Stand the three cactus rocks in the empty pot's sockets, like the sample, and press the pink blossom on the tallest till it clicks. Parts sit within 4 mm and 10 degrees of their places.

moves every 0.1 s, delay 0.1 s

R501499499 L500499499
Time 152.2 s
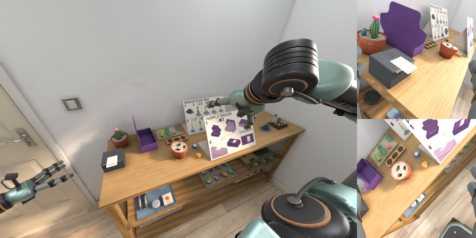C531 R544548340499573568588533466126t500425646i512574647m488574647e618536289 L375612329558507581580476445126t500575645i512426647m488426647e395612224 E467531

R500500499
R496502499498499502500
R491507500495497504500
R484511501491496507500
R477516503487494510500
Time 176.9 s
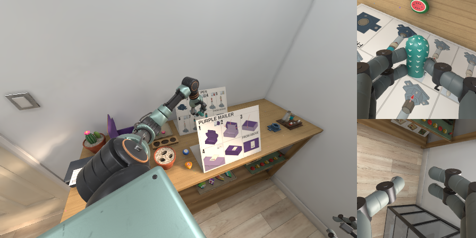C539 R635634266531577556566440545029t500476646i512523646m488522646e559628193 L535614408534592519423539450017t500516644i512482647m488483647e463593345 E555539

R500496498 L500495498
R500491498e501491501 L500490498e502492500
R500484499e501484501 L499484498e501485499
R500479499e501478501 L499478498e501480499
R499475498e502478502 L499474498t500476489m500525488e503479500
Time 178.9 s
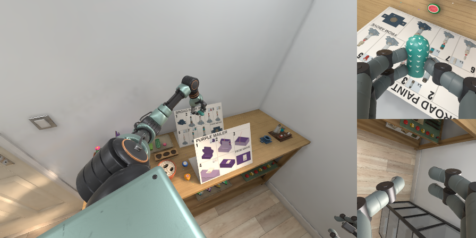C539 R635632266531577556566440545029t500476646i512523646m488522646e560627194 L535612407534592519423539450017t500517644i512482647m488483646e463591346 E555539

R500480498e500478500 L500479498e502479499
R500484498e499479499 L499483498e501481498
R500490498e499485499 L499489498e501488499
hold
hold
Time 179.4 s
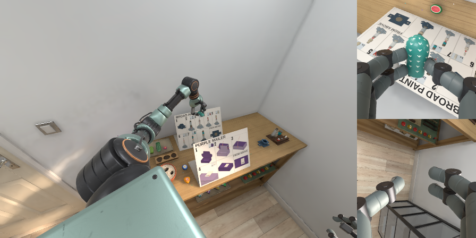C539 R635634266531577556566440545029t500476646i512523646m488522646e559628193 L535614407534592519423539450017t500517644i512482647m488483646e463593345 E555539

hold
hold
hold
R499498498 E496501
E478506
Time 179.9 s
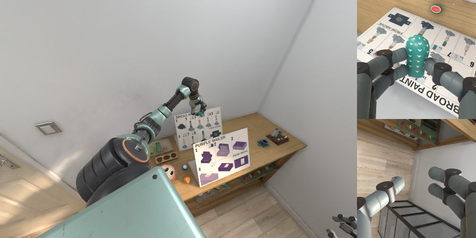C539 R635634266531577556566440545029t500476646i512523646m488522646e559628193 L534614407534592519423539450017t500517644i512482647m488483646e462593345 E555539

E447515
E411524
E382532
E365537
E364537
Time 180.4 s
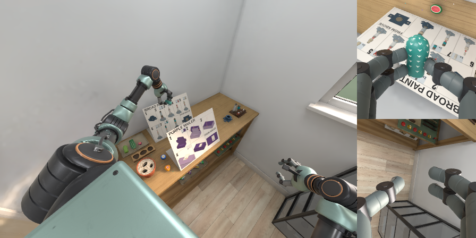C546 R604631322504577564541440569029t500476646i512523646m488522646e567625224 L454611407523592532451539422017t500517644i512482647m488483646e415590320 E530546

E379533
E409525
E445515
hold
hold
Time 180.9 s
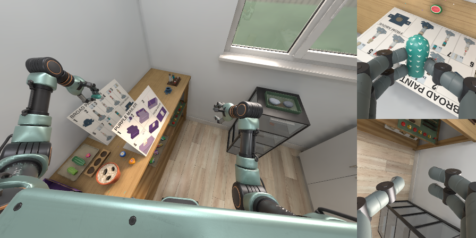C553 R551628361476577560506440580029t500476646i512523646m488522646e561622256 L379608371507592539491539408017t500517644i512482647m488483646e382587276 E504553

hold
hold
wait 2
R500499500498502502500 L508499501501500499500
R498500501497504505500 L515500503
R494501504494507509500 L525502506501500497500
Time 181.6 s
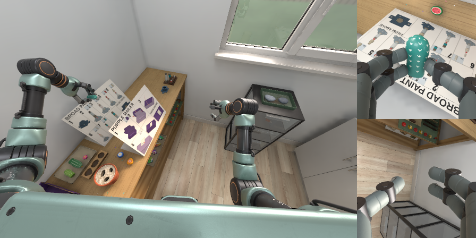C553 R550628362474577558509442581029t500476646i512523646m488522646e561622258 L380608371507592539492540409017t500517644i512482646m488483646e383588276 E503553

R492502506492509512500 L534503508500500496500
R490501507491510513500 L541504510501500494500
R490501506490511513500 L544504511501500494500
R490501506490511513500 L545505510502501494500
R489501507490511513500 L546505509502502493500
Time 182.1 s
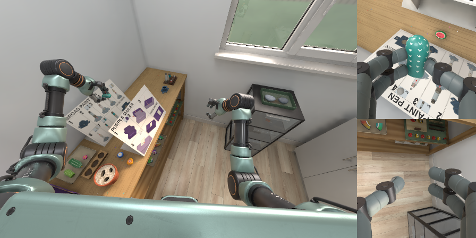C553 R544630365467579551535460585029t500476646i512523646m488522646e559619264 L400611376516590541495542409017t500517644i512482647m488483646e393595281 E503553

R488501507490511513500 L546506508502502493500
R488501507489511513500 L545507509501502493500
R487501508489511513500 L545509509501502492500t500476489i500524488m500525487
R487502508489511513500 L544510508502503492500
R486502509489511513500 L544512507502503492500
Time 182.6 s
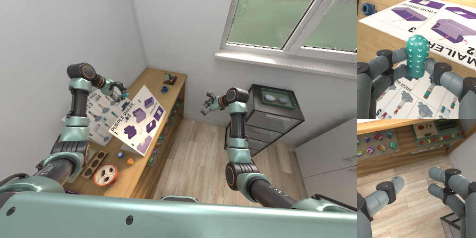C553 R537631370458580543558488581029t500476646i512523646m488522646e557615271 L423616381529586542498544410017t500517644i512483646m488484646e406601285 E503553

R485502509489511513500 L544513506502504492500
R484503509489511513500 L544515506502504491500
R485504508489511512500 L542516506502504492500
R485504508489511512500 L542518505502503492500
R484503509489511513500 L542519505502503491500
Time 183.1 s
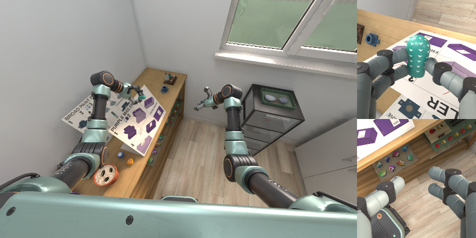C553 R528633375448577536572518567029t500476646i512523646m488522646e556611277 L445624385544579542498547412017t500517645i512483646m488484646e420607286 E503553

R484504508490510514500 L541520505502503491500
R484503508490510514500 L541520504503503491500
R485503507490510513500 L541520503503503491500
R485502507489510513500 L540520503502502491500
R486503506489510514500 L540520504502502492500
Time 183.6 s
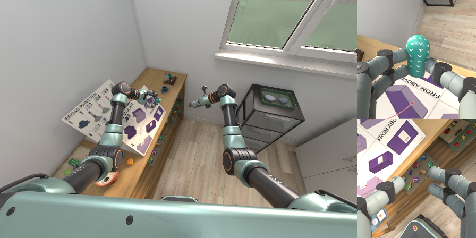C553 R520635379436570533575546547029t500476646i512523646m488522646e555608281 L466635388558570542502551414017t500517645i512483646m488484646e431610285 E503553

R487502506489510514500 L542521504502501492500
R489502506490510514500 L541519504501501492500
R489501506490510514500 L541519503501500492500
R489502506490509513500 L539517502501500493500
R489502506491508512500 L534514501500500494500
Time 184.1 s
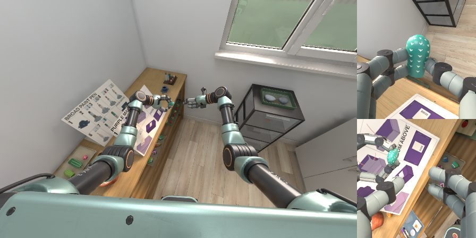C553 R513637384426559532566571523029t500476646i512523646m488522646e555605284 L488646390568560542508551415017t500517645i512483646m488484646e443610285 E503553

R488505505494506508500 L525509500500500495500
R488508505497503504500 L517506499
R491506503 L508502499
hold
hold
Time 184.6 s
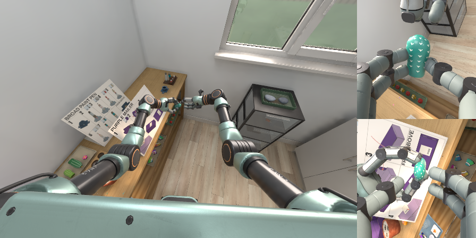C553 R508640386423555533561577515029t500476646i512523646m488522646e554602287 L496649391570557542510551415017t500517645i512483646m488484646e447609286 E503553

R500498498500500500500 L500499498
L500499498
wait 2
R499498498 L499498499
L498498499
Li500523490m500524488
hold
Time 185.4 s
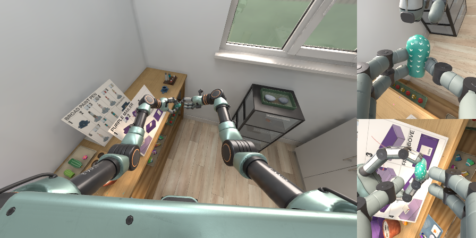C553 R508639386423555533561577515029t500476646i512523646m488522646e554602287 L495649391570557542510551415017t500517645i512483646m488484646e447609286 E503553

hold
R497502500500501501500
R494506501499501502500
R490509503
R488511505
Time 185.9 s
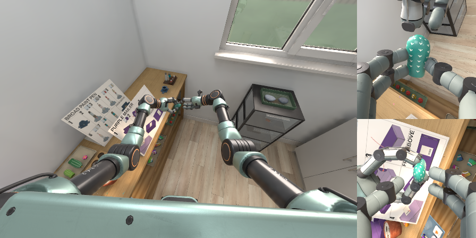C553 R506642387422553533560579514029t500476646i512523646m488522646e553600288 L495649391570557542510551415017t500517645i512483646m488484646e447609286 E503553

R489509504
R492506502
R496502500
R499500498
hold
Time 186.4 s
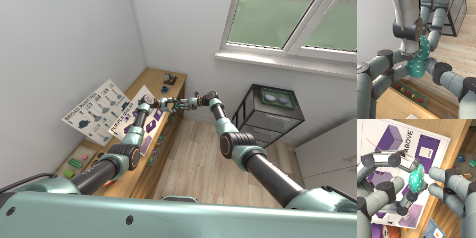C553 R502646389422554533560579514029t500476646i512523646m488522646e552596292 L495649391570557542510551415017t500517645i512483646m488484646e447609286 E503553

Rt500505500i500496500m500496500
hold
Rt500506500i500496500m500495500
Rt500506500i500496500m500495500
Rt500505500i500496500m500496500
Rt500500499i500496500m500495500
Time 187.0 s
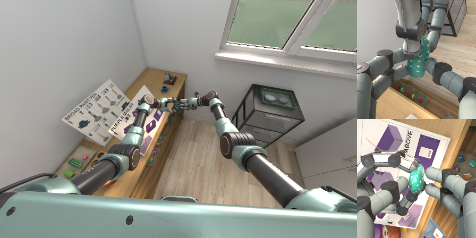C553 R502646389422554533560579514018t500483646i512518646m488517646e552597291 L495649391570557542510551414017t500518645i512483646m488484646e447609286 E503553

Rt500499499i500496500m500495500
Ri500496500m500495500
Ri500496500m500501500
Ri500496500 L500499498
Ri500495500
Rt500505499i500497499m500495499
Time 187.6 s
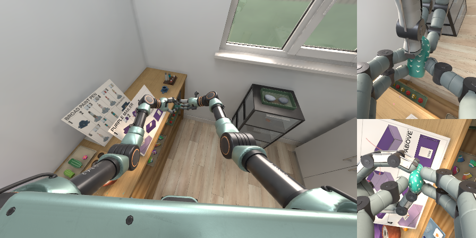C553 R502646389422554533560579514015t500482645i512512647m488515647e552597291 L495649391570557542510551415017t500518645i512484646m488484646e447609286 E503553

Rt500514495i500490496m500487496
Rt500517493i500488494m500486495
Rt500518492i500486493m500486494
Rt500519491i500486493m500485493
Rt500519491i500485493m500484493
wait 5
R500497497
hold
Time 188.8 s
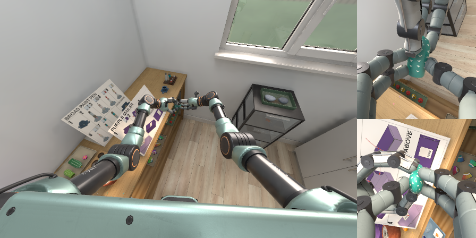C553 R502646389422554533560579514010t500484645i512510646m488512646e552597291 L495649391570557542510551415017t500518645i512484646m488484646e447609286 E503553

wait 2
R500498498 Lt500487495i500512496m500513495
Lt500499500i500501500m500501500
Lt500501500i500499500m500499500
Lt500502500i500497500m500497500
Lt500503500i500496500m500497500
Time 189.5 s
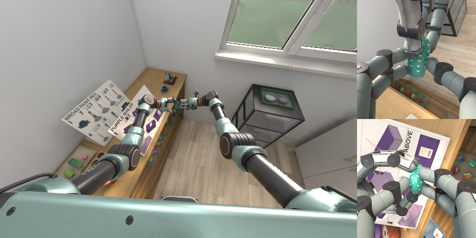C553 R502645389422554533560579514010t500484645i512510646m488512646e551597291 L495649391570557542510551415021t500520645i512481646m488482646e447609286 E503553

Lt500503500m500497500
hold
hold
hold
Li500499500m500499500
R501498497 L497495496t500501500m500498500
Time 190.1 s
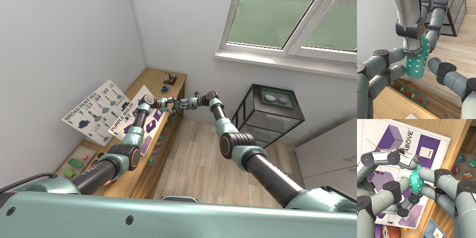C553 R502645389422554533560579514010t500484645i512510646m488512646e552597291 L495649391570557542510551414027t500523645i512478647m488479646e447609286 E503553

R503496496 L491491493i500498500
R505494495 L480483489499498499500t500506500i500494500m500494500
R507492494 L469474487497496498500i500495500
R508492493499502499500 L460468489493493497500
R510494494497504497500 L455466494490489497500
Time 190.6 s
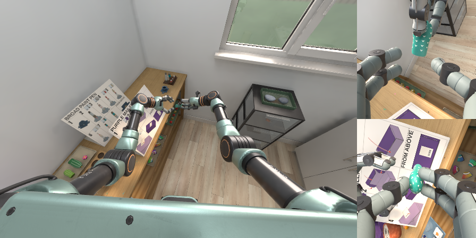C553 R505643388423554534561578513010t500484645i512510646m488512646e552600288 L483639387569558544516546413038t500528645i512473647m488473646e439613281 E503553

R511496494496505496500 L455468498488486497500
R513496495496506495500 L455470499488485497500
R516497494495507495500 L455472498488484497500
R517497494495508495500 L456475495488484497500
R517496492496508495500 L456478494489483498500
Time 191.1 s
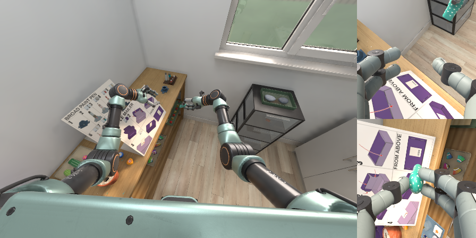C553 R512642385432563537568574499010t500484645i512510646m488512646e553605283 L460625386560564548542526413039t500529645i512473647m488472646e424612281 E503553

R518496491496507495500 L455479493489483498500
R519496491496507495500 L456482491490483498500
R520497491496507494500 L456484490491483499500
R521497490495508494500 L455488488490482500500
R520497490495507495500 L457490486490482500500
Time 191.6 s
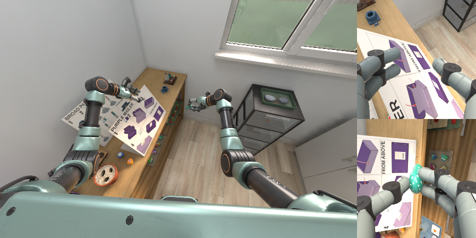C553 R522641381444572540574566484010t500484645i512510646m488512646e554610279 L436617382546572552567510427039t500529645i512473647m488472646e407607279 E503553

R521497489496507495500 L457493485491482500500
R521498489496507495500 L457496483491482500500
R520498488495507495500 L457500482491482500500
R520498489495507495500 L457504480491482500500
R520498489495508495500 L457508478491482500500
